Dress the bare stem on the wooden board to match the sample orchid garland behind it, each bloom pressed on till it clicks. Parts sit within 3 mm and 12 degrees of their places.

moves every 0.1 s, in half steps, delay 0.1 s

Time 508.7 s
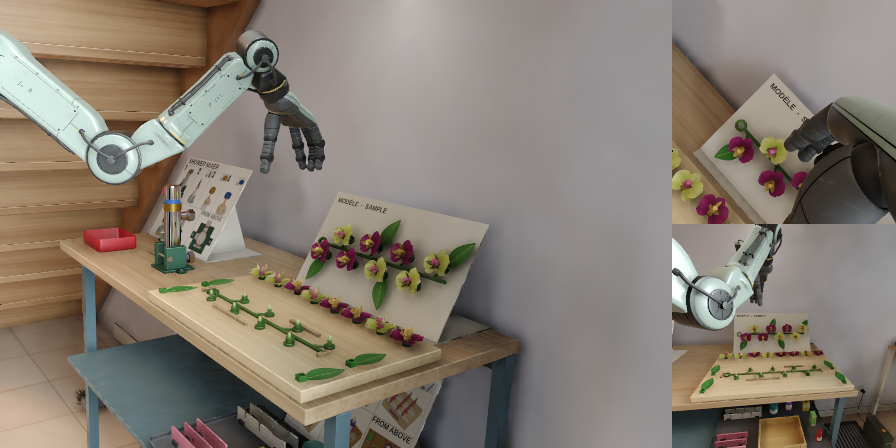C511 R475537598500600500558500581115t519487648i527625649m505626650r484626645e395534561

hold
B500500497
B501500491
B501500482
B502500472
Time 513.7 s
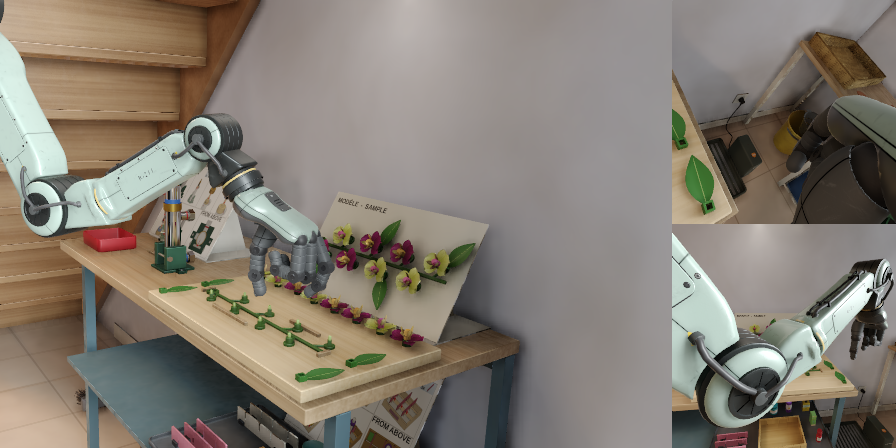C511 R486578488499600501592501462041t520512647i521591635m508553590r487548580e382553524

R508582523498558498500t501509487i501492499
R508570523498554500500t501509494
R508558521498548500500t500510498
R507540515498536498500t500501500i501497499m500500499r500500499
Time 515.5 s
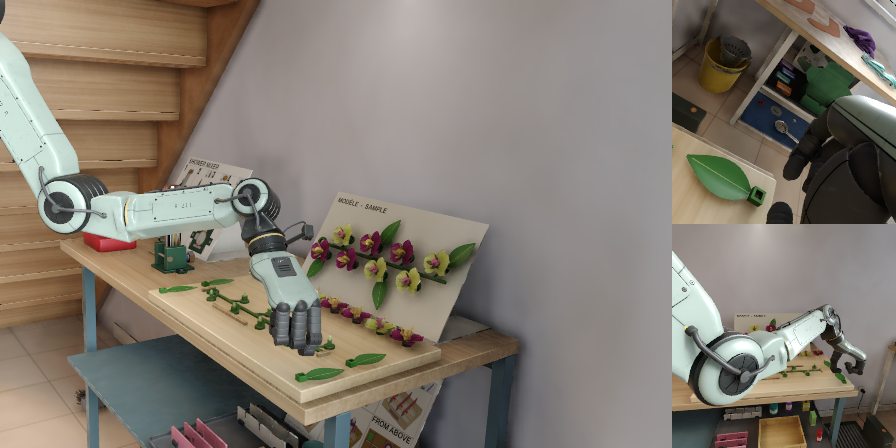C511 R488603496500600500551500414013t522534629i524579631m508553590r487548580e385553534

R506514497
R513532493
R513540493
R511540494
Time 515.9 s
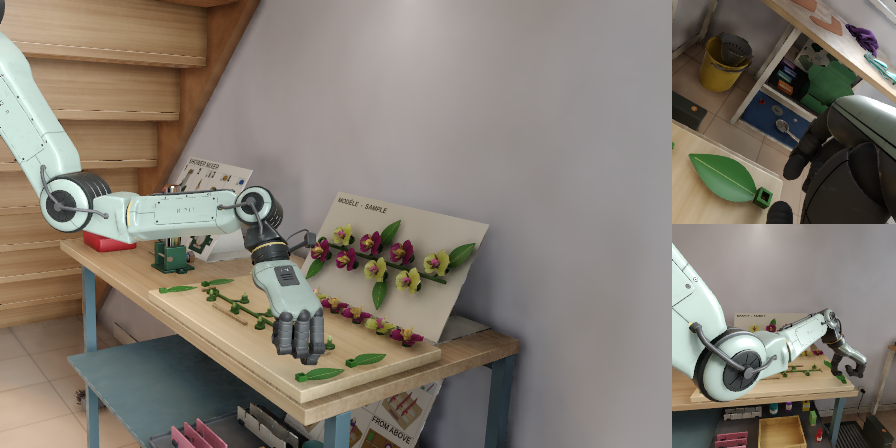C511 R490608495500600500551500414013t522534629i524579631m508553590r487548580e386552534

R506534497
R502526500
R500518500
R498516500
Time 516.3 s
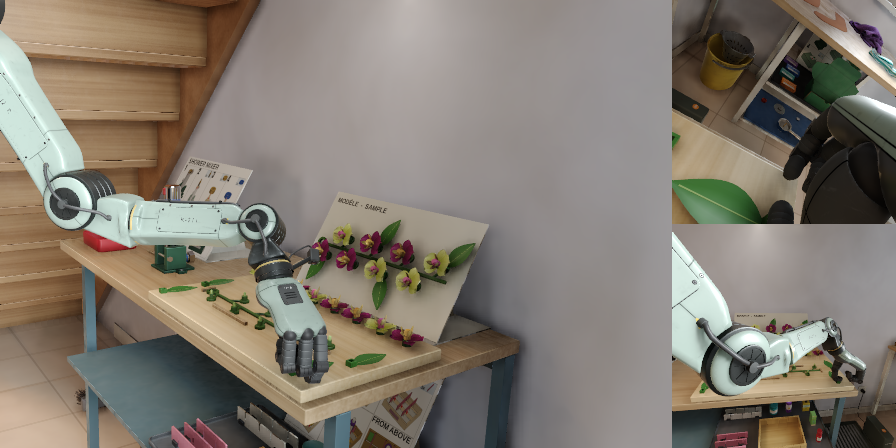C511 R492614494500600500551500414012t522535628i524579631m508553590r487548580e388551533

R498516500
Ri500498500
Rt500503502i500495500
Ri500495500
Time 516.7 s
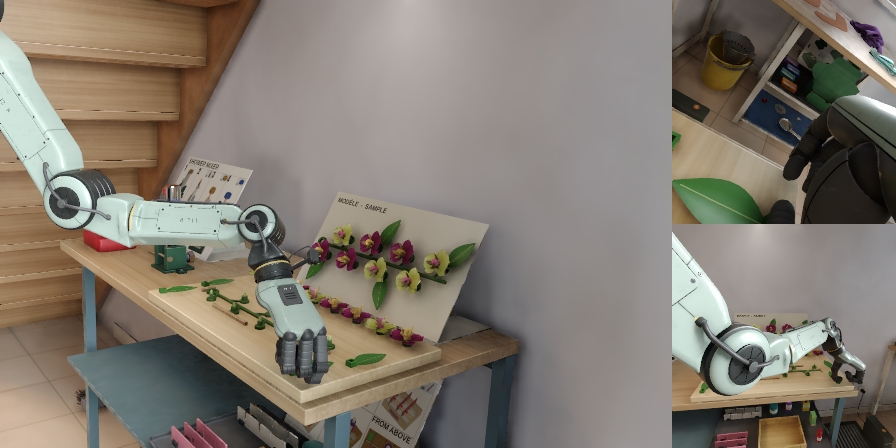C511 R492614494500600500551500414011t522535627i524578631m508553590r487548580e388551533

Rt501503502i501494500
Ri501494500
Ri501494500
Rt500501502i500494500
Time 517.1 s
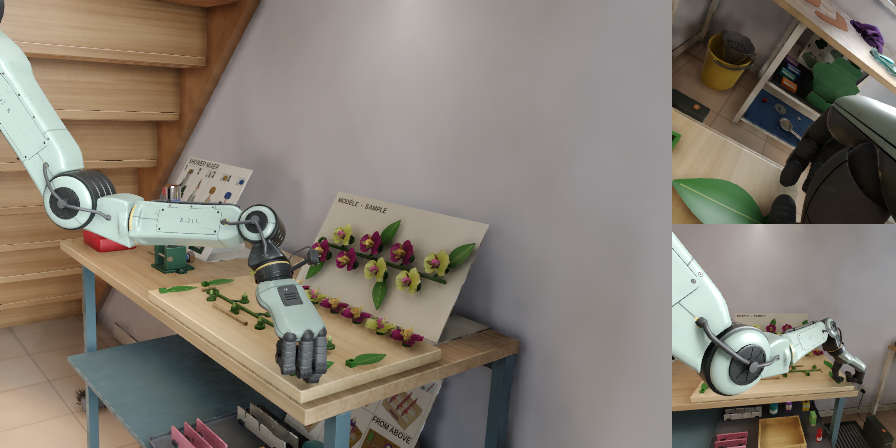C511 R492615494500600501551500414002t522540627i524570631m508553590r487548580e388551533

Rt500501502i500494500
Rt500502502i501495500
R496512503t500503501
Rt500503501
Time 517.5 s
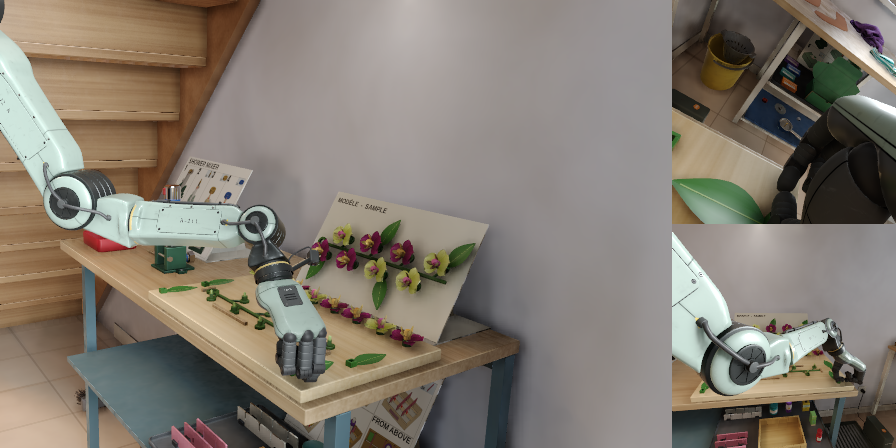C511 R492615494500600500551500414000t522543627i525563631m508552590r487548580e388551533

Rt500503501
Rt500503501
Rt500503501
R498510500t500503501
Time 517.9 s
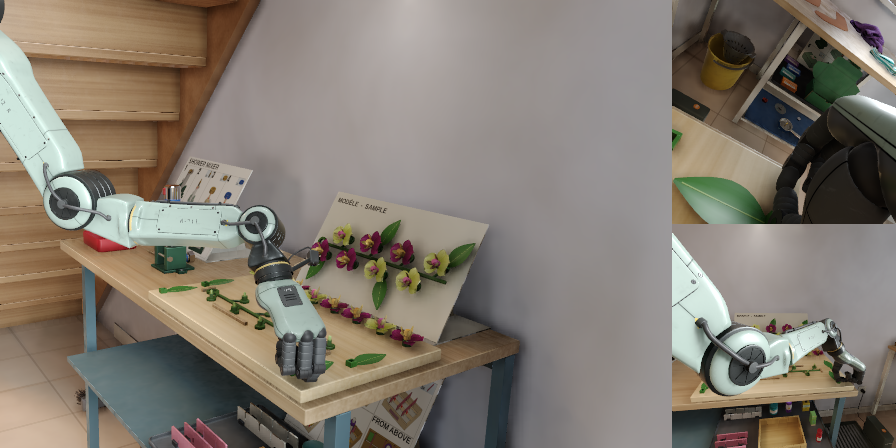C511 R491615494500600500551500414000t522547627i526563632m508553590r487548580e388551533

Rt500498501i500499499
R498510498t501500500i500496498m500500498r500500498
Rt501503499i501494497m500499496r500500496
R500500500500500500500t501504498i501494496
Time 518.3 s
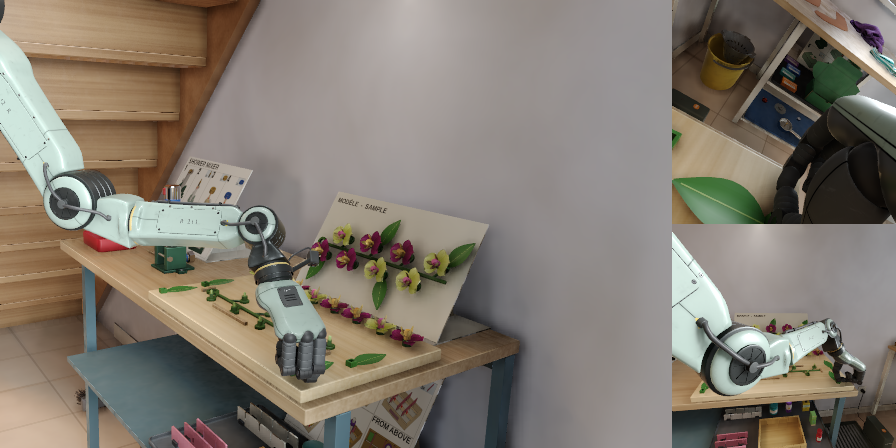C511 R492615494500600500551500414000t522548627i525562631m508553589r487548579e388551533

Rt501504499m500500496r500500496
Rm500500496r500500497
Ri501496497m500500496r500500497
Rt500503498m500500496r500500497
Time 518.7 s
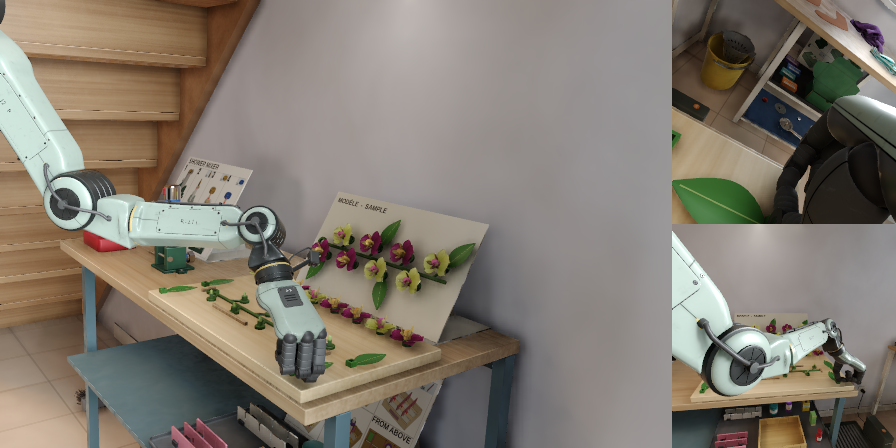C511 R492615494500600501551500414000t522548627i525562631m508552583r487548574e388551533

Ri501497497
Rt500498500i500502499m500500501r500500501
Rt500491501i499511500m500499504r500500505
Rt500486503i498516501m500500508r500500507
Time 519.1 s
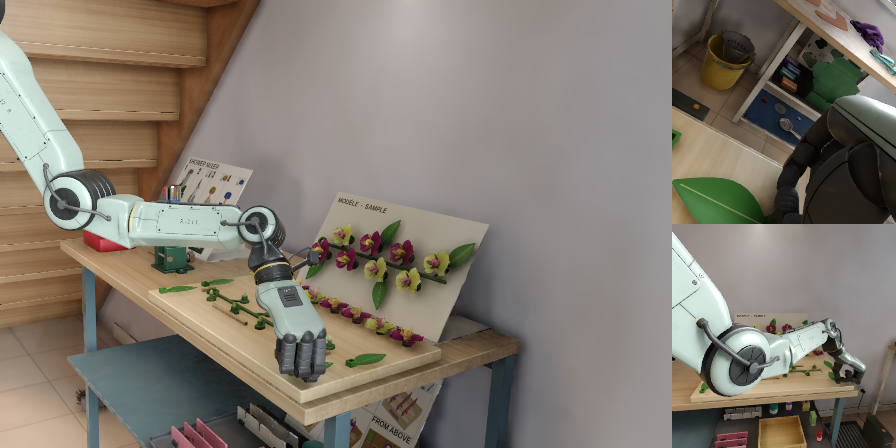C511 R492615494500600500551500414000t522547627i525564630m508552582r487548573e388551533

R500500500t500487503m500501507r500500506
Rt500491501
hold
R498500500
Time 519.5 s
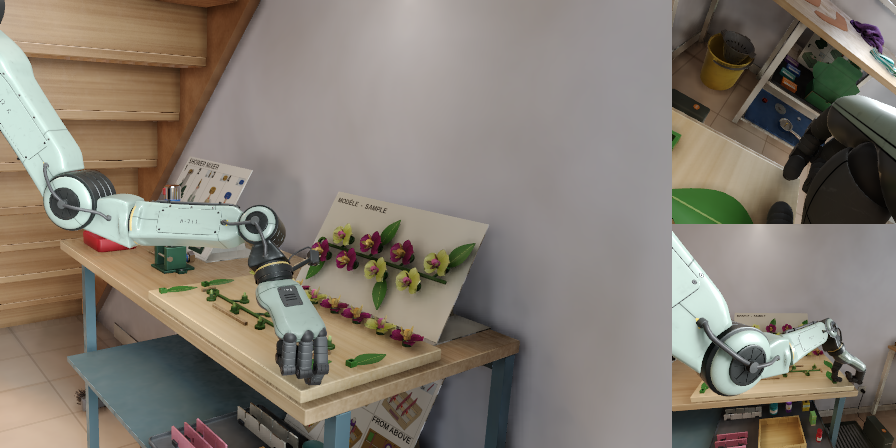C511 R492615494500600500551500414014t522533629i524579631m508553589r487548580e388551533

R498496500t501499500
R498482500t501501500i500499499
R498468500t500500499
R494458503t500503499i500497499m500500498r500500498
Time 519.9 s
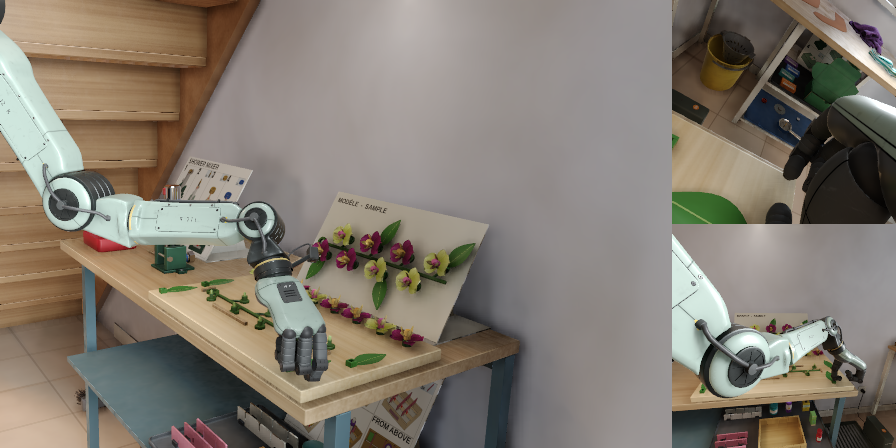C511 R491612494500600500551500414014t523532629i524578630m508553589r487548580e387551533

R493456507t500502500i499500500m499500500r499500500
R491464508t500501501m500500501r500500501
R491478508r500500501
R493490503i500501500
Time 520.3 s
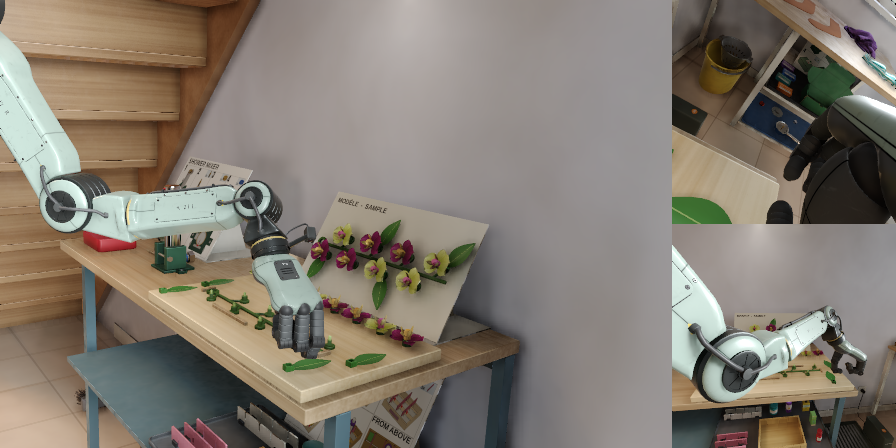C511 R489604495501600500551500414012t523534629i523578630m508553589r486548580e386552534

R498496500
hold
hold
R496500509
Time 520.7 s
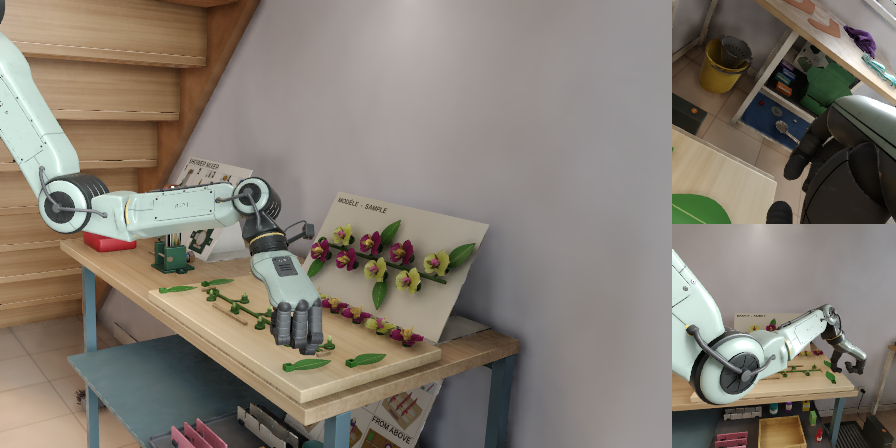C511 R489603496500600500551500414013t523534629i523579630m508553590r486548580e385553534

R489500518
R479500530498502500500
R475500539
R478500537500502500500
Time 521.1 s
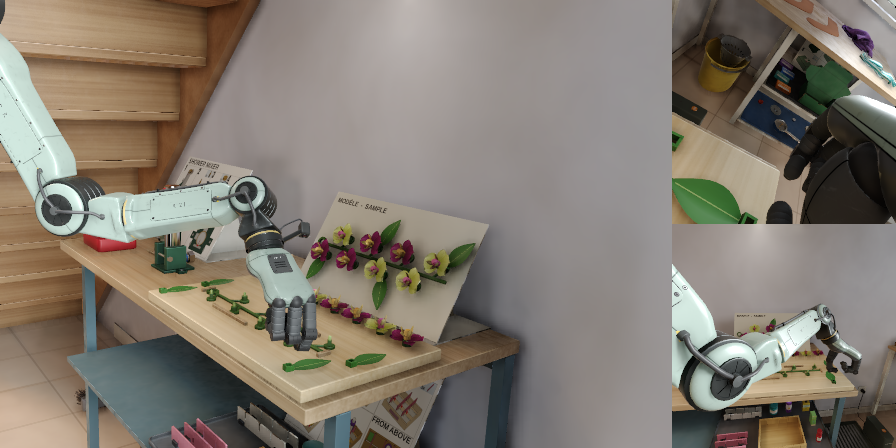C511 R486603501500600500550499413013t523534629i523579630m508553590r486548580e383554536

R484500523
R492502512
hold
hold
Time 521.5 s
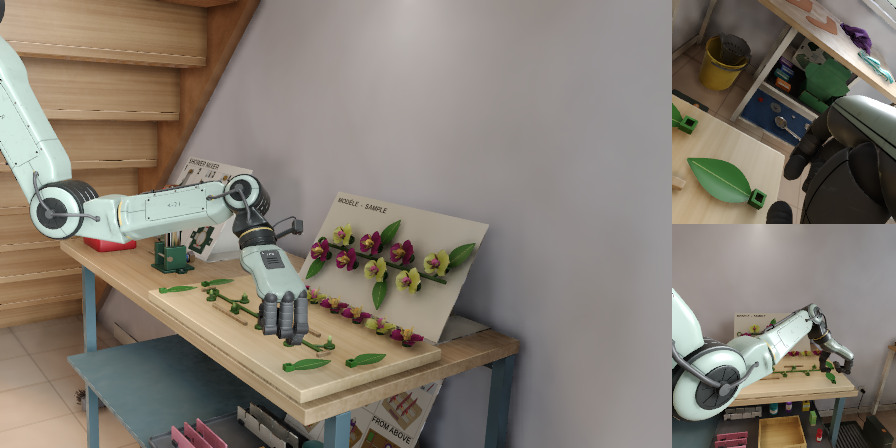C511 R483603505501600500549499413013t523534629i523579630m508553590r486548580e379556538

hold
R506516497
R511534492
R511542492
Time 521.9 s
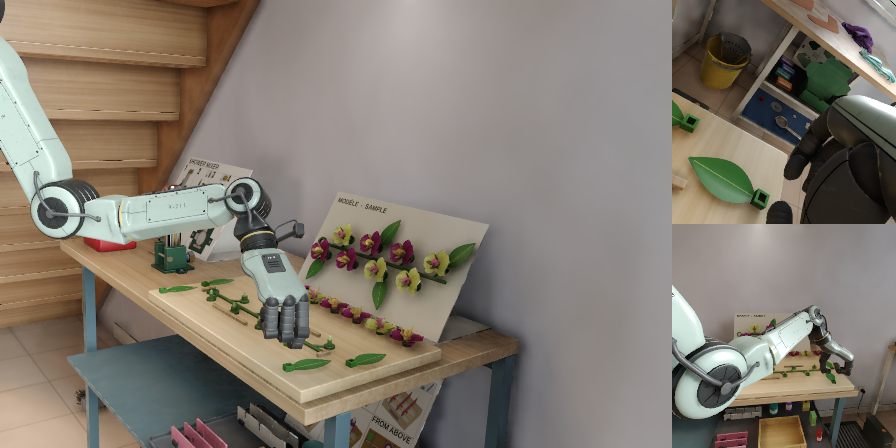C511 R484606505500600500549500413013t523534629i523579630m508553590r486548580e379556538

R509540494
R504534497
R500526500
R498518502
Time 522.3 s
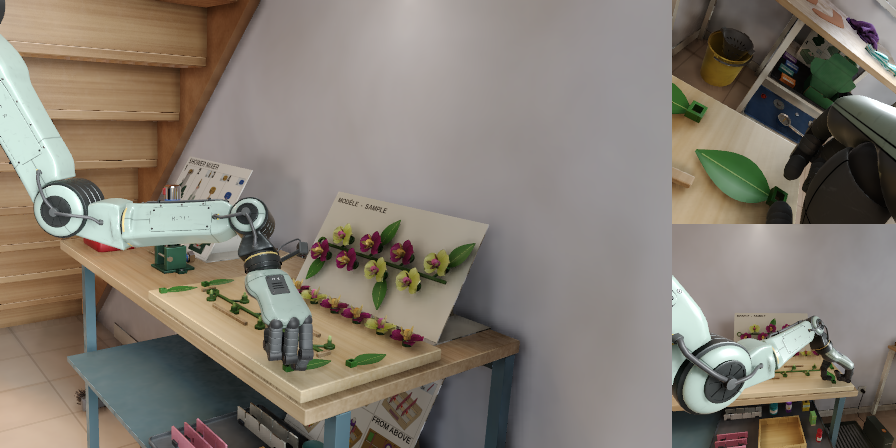C511 R485614503500600500549500413013t523534629i523579630m508553590r486548580e381555538

R500512502
R500506500
hold
Rt500502500i500499501
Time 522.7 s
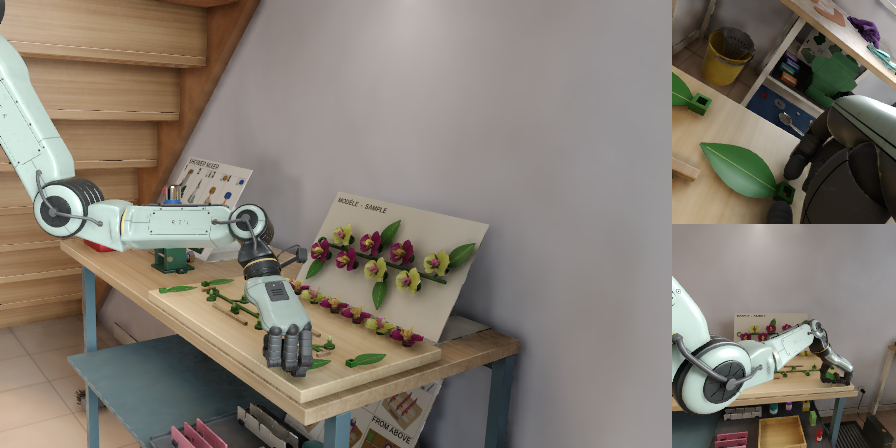C511 R485616503500600500549500413013t523534629i523579630m508553590r486548580e381555538

Rt500505500i501496501
Ri501495500
Ri501494500
Ri500495500
Rt499501500i500495500
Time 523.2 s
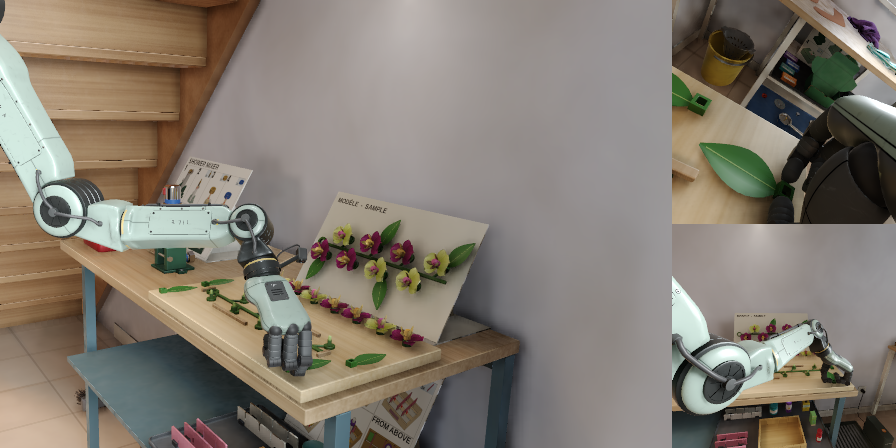C511 R485616503500600500549500413006t523538629i524573631m508553590r486548580e381555538

Rt499502500i500495500
Rt500499499i500499499
Rt501502498i501498498m500500497r500500498
Rt501504497i501496497m500499496r500500496
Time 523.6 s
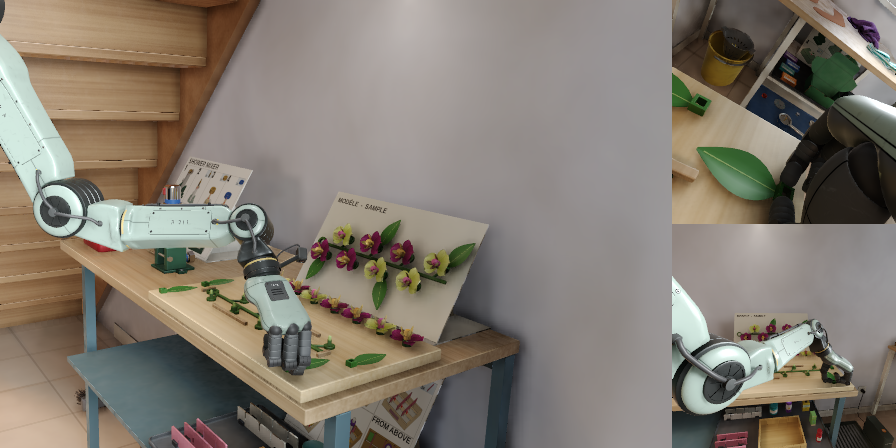C511 R485616503500600500549500413004t522538629i524570631m508553590r486548580e381555538

hold
Rt501505498i501494498m500500496r500500496
Rm500500496r500500497
Rm500500496r500500497
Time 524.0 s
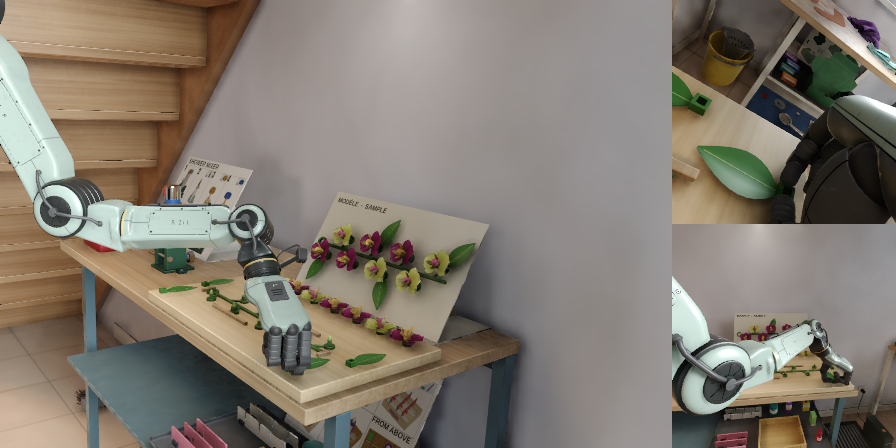C511 R485616503500600500549500413002t523539628i525569630m508552585r486548576e381555538

R500500500t500505499m500500496r500501497
R500498500m500500496r500501497
R500486500
R498472502m500501497r500501497
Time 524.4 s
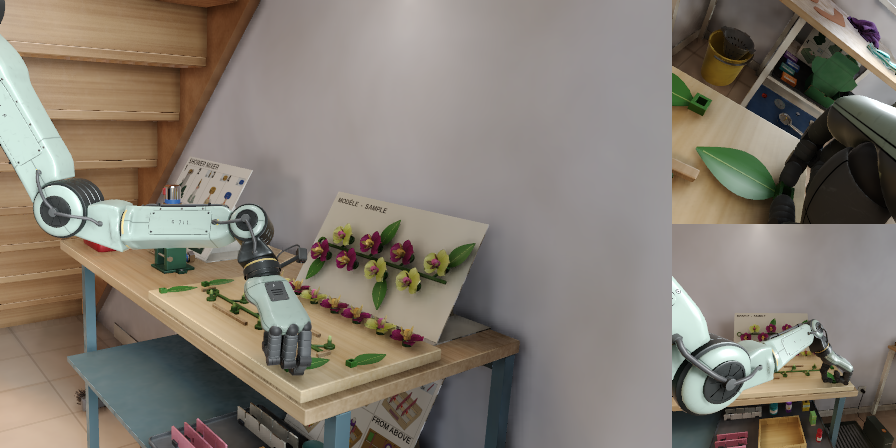C511 R485616503500600500549500413002t522539628i525569631m508552580r486549571e381555538

R496460513500502500500
R493454528500504502500
R489456549500506502500m500501499r500502498
R486464568500508500500
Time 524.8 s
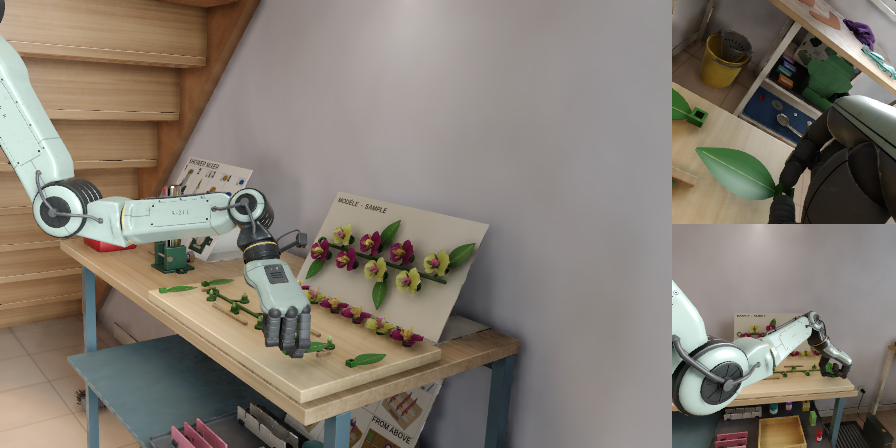C511 R484608506500600500548500412003t522539628i525569631m508553577r486550569e380556539

R481480585500508500500
R477494596500510502500
R476500602500512502500
R477500604500512502500
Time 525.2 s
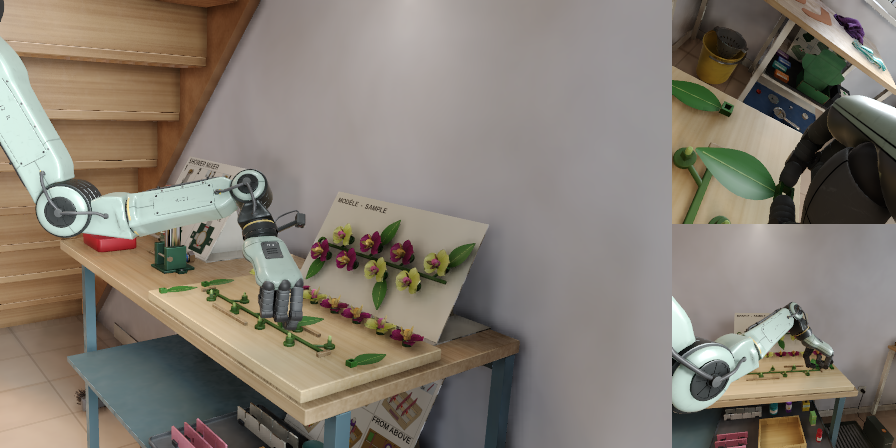C511 R480603524501600500542499409003t522539628i525569631m508554576r486552567e378557545

R476502602500512502500
R477502604502512502500
R477500604502512502500
R476500600500510502500
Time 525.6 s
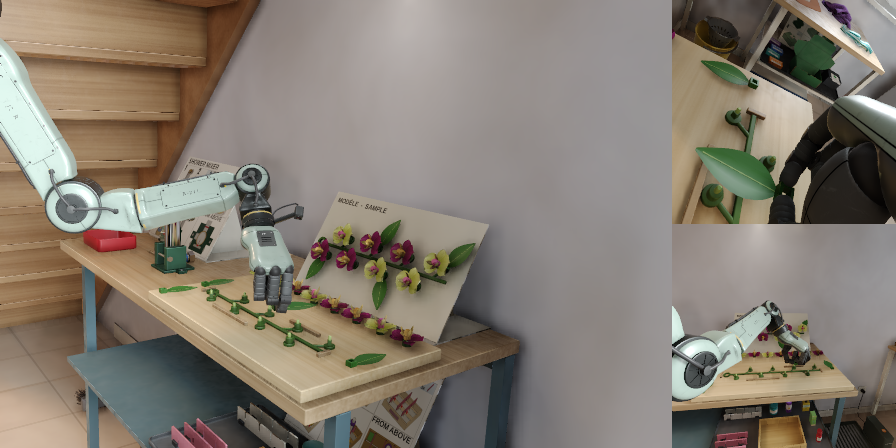C511 R475603547501600500534500406003t522539628i525569631m508554576r486552567e378556554

R480506589500510502500
R484512576500508500500
R488514555502506500500
R493510536502504502500
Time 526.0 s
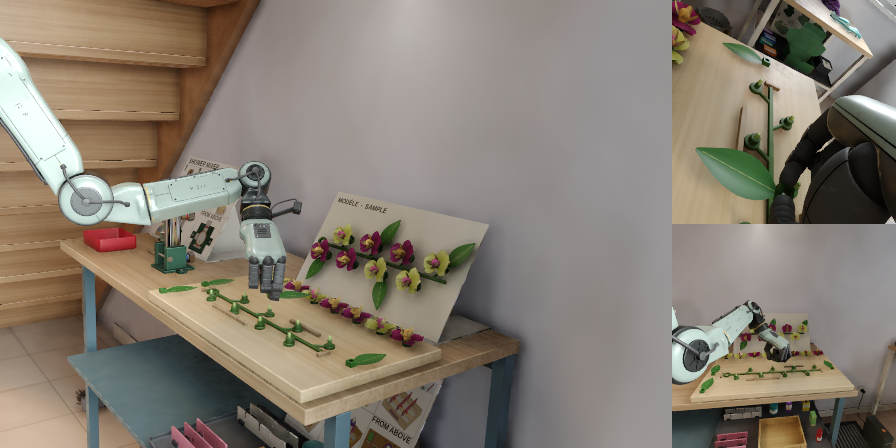C511 R471604566501600499527499404003t522539628i525569631m508554576r486552567e379554562

R495506517
hold
hold
R500500500
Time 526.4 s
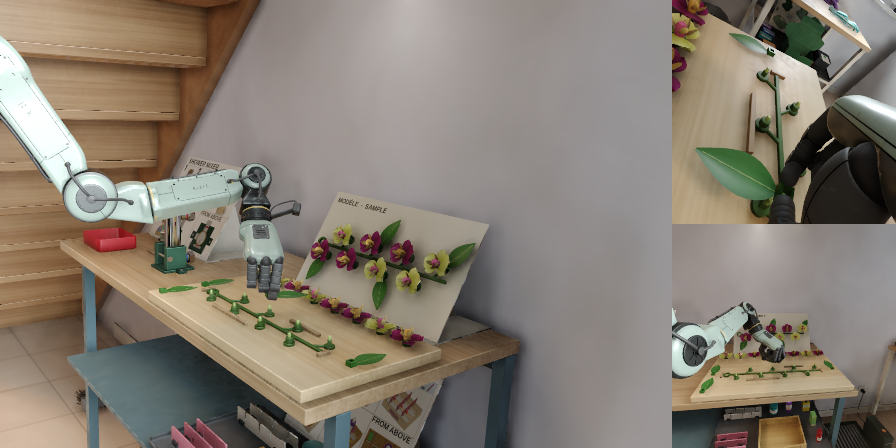C511 R470606571500600500525500403003t522539628i525569631m508554576r486552567e380554565

hold
R502504500
R502510500500502500500
R502512498500504500500
R502510500500504500500
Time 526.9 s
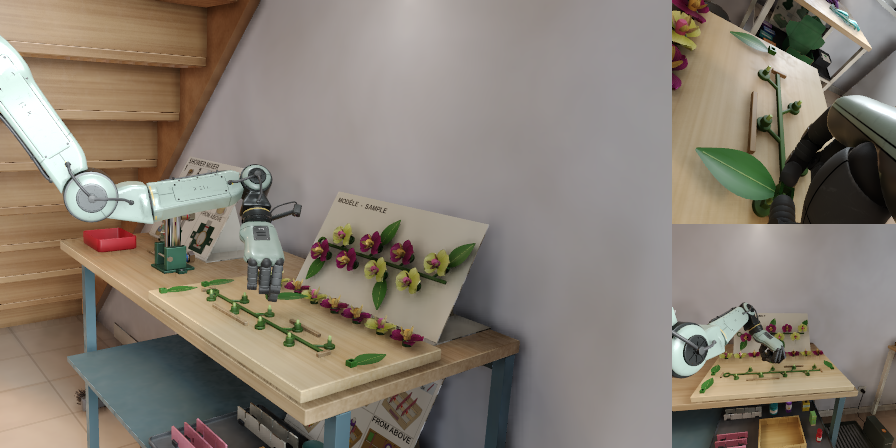C511 R470607571500600500524500403003t522539628i525569631m508554576r486552567e380553565

R502510500
R502510500
R500510500t502505498
R500510500
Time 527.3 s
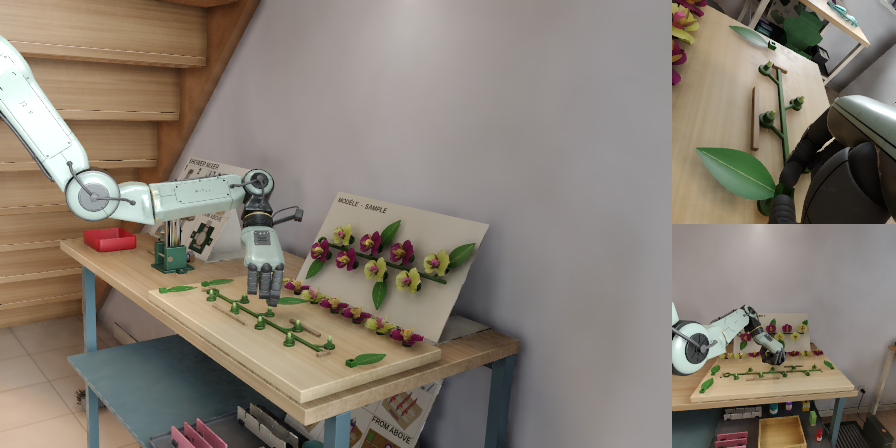C511 R470609571500600500523500403003t522539628i525569631m508554576r486552567e381553565

R500512500
R500510500
R500510500
R500512500
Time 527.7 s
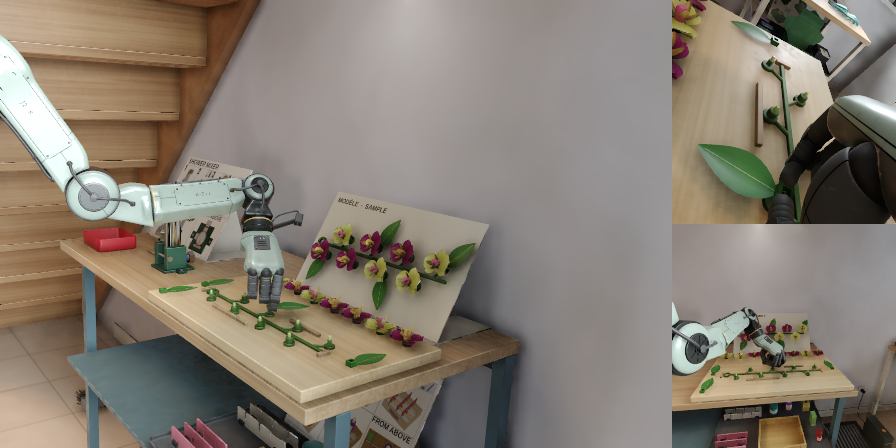C511 R470612571500600500522500403003t523539628i525569631m508554576r486552567e381553565

R500512500
R500510500
R500508500
hold
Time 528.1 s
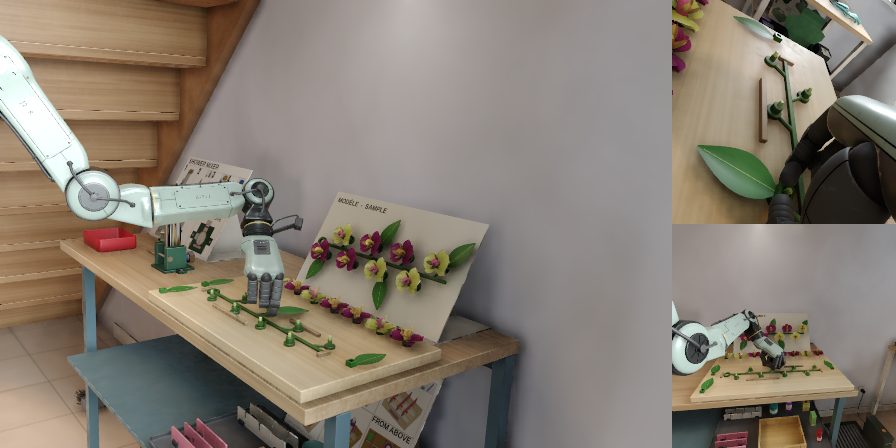C511 R470614571500600500523500403003t523539628i525569631m508554576r486552567e381553565

hold
Rt500504499i500495498
Rt500502500i500498499
Rt500499500i501500500
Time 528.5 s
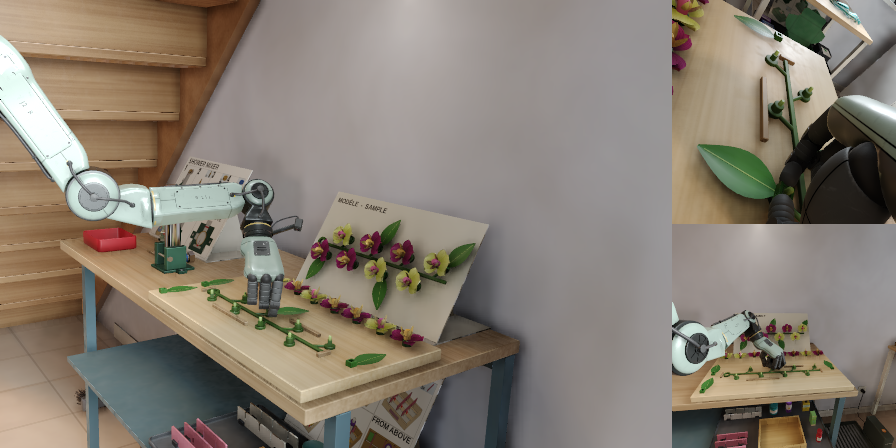C511 R470615571500600500523500403003t523539628i525569631m508554576r486552567e381553565

Ri500501500
Rt500499499i500501500
Ri499502500
Rt501497500i500503500
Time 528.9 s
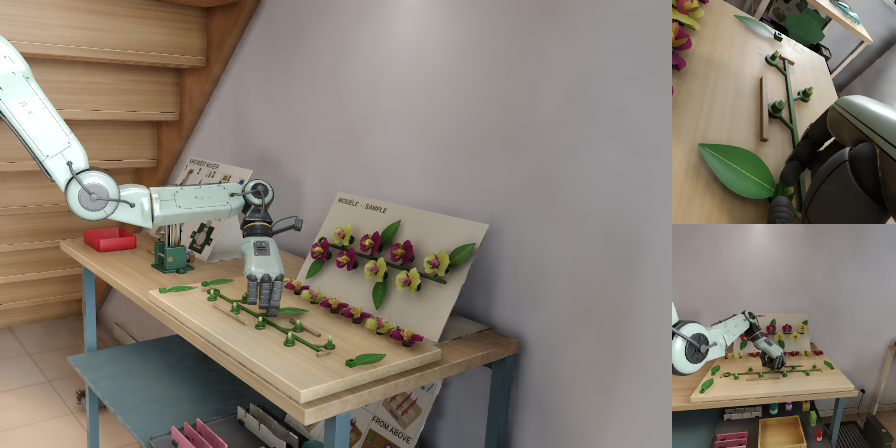C511 R470615571500600500523500403005t523538628i525570630m508554576r486552567e381553565

Rt500494500i499508500m500499503r500499503
Rt500496500i499509500m500498508r500498506
Rt499499500i499505500m500498509r500499506
Rt499502501i500501500m500500507r500499507
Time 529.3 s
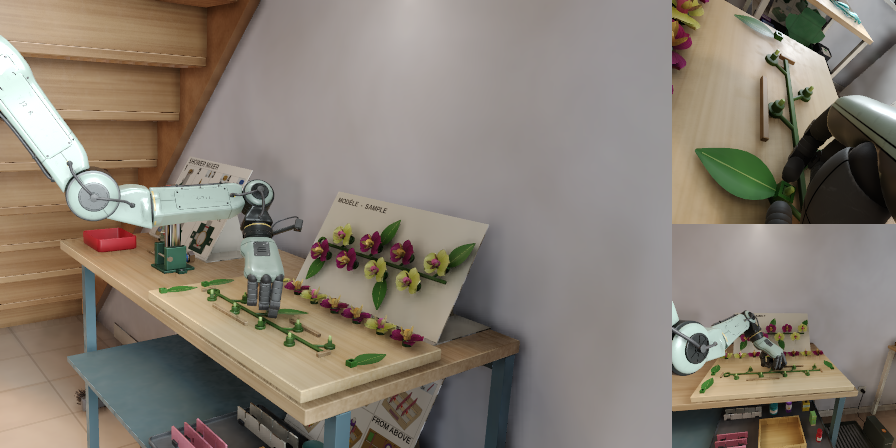C511 R470615571500600500523500403014t523532628i524577630m508553580r486551570e381553565

R500494500i500499500m500501505r500499506
R500486500t500502500m500501504r500498505
R500476500t500501500
R498468500t499500500i500501500
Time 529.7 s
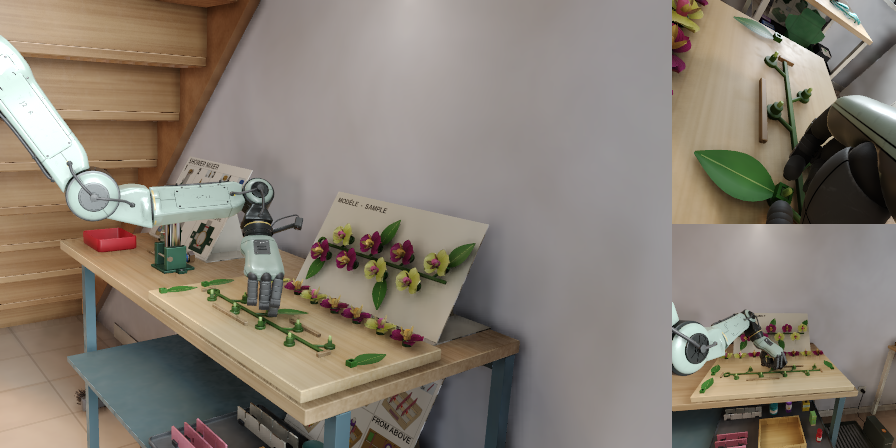C511 R470613571500600500523500403012t523534629i524578630m508553588r487549578e381553565

R490460510500496500500t500499500
R478456522500490500500
R463468540500480500500
R447484555500472500500
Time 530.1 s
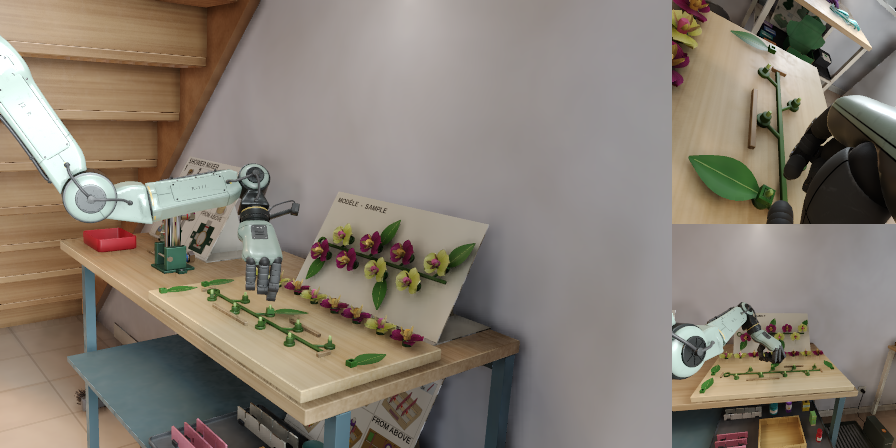C511 R468605573500600500526500403013t522534629i524579630m508553589r486548579e378554565

R430496570498464500500
R418500585500458500500
R415502589500454502500
R415502587500454502500
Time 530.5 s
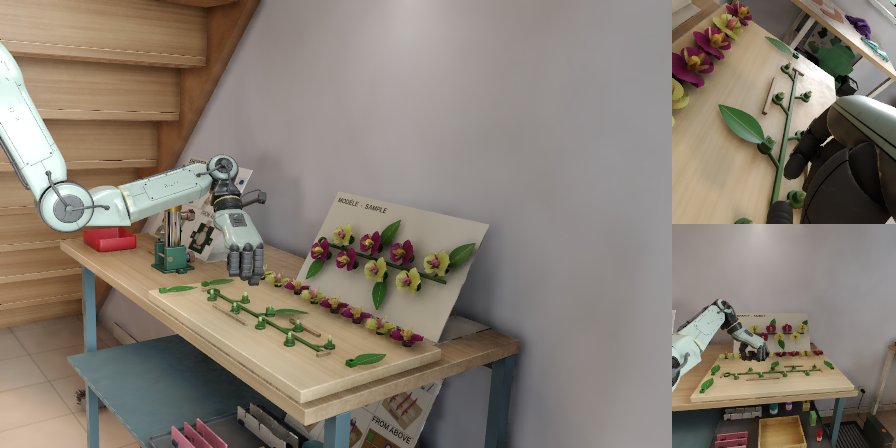C511 R454603588501600500550500414013t522534629i524579630m508553589r486548579e364560565

R415502587500454502500
R417502587500454502500
R425502579502460502500
R435502567502466502500
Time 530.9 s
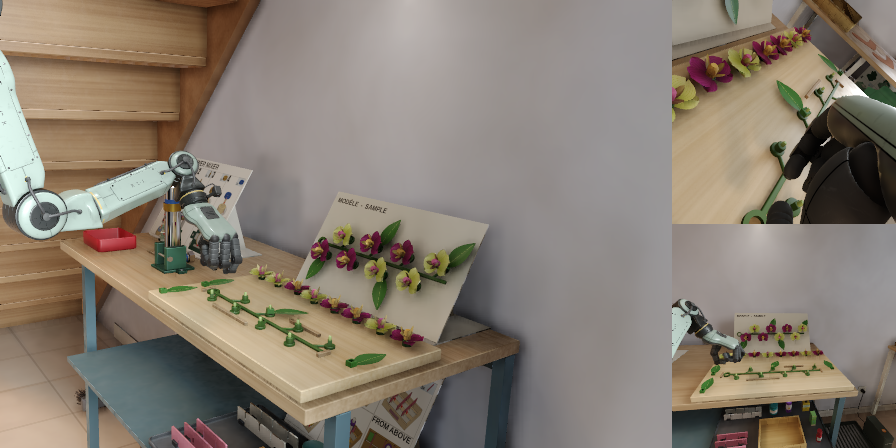C511 R435603607500600499577499436013t522534629i524579630m508553589r486548579e351564563

R452502550502474502500
R467502533502482502500
R485500519
R495500507
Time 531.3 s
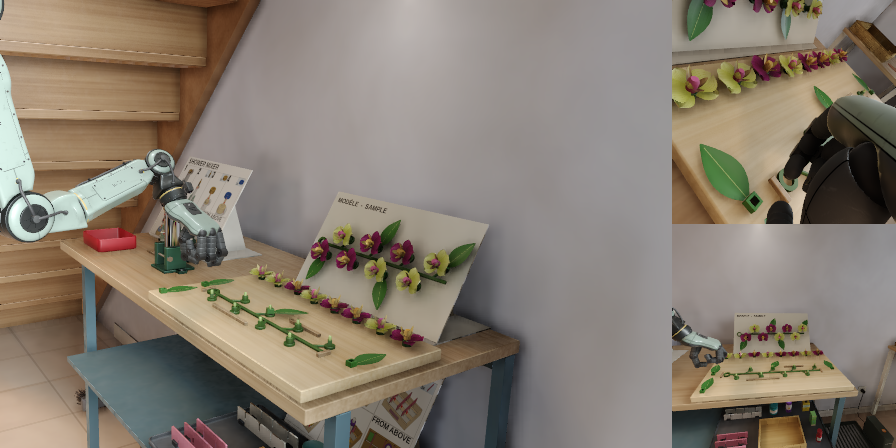C511 R424603619500600500588499453013t522534629i524579630m508553589r486548579e346565562

hold
hold
R508510499
R516520497
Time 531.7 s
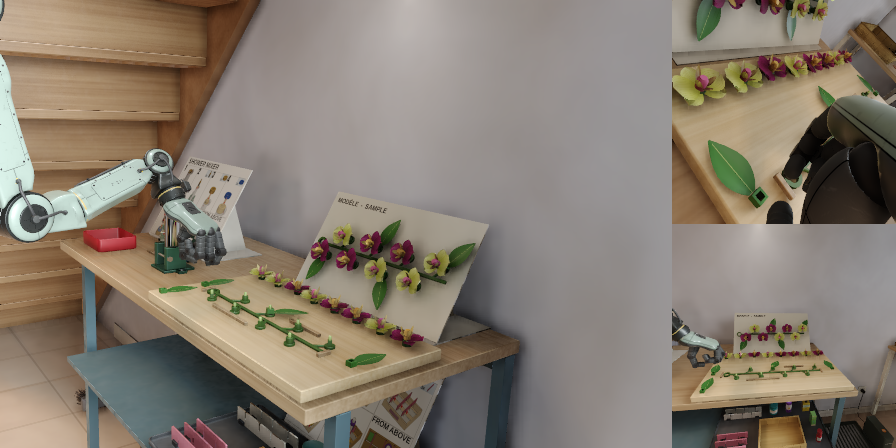C511 R424603620500600500588500453013t522534629i524579630m508553589r486548579e346565562

R516524497
R512524498
R506532499
R500542500
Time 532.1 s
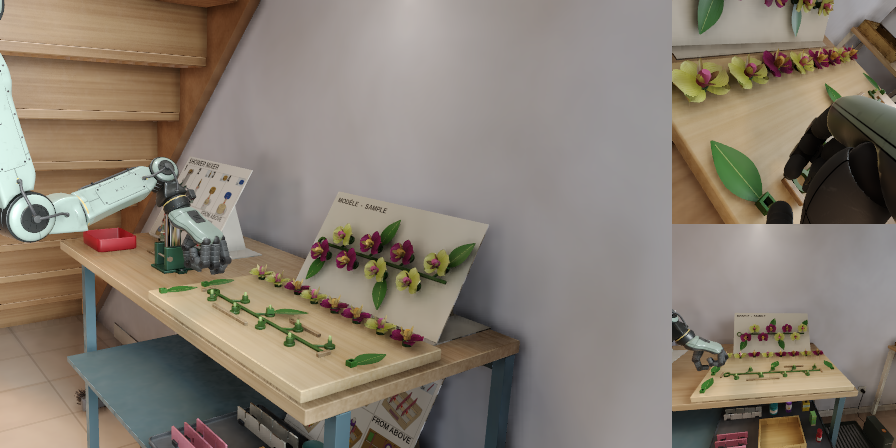C511 R427609619500600500588500453013t522534629i524579630m508553589r486548579e347565562

R498538500
R500528500
R500514498
R500504498
